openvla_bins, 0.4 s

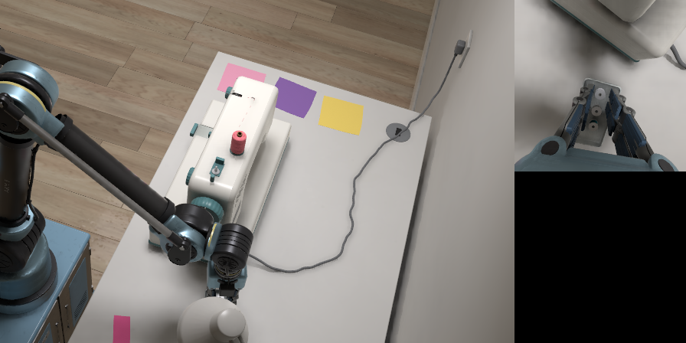R -86 299 1783, -13 55 82, 99 3 14, 30. Camera 2343, 13 -62 -77

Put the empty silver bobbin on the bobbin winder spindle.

127 130 131 128 128 128 64
